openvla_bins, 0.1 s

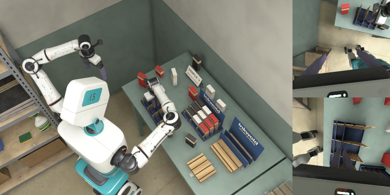R 63 49 1887, 8 52 85, 87 -45 19, 14. L -295 -147 1664, 8 53 84, 78 50 -39, 128. Base. Camera 1716, -8 -53 -84

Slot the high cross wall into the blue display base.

136 130 118 132 123 127 28 128 128 128 128 128 128 255 128 128 128
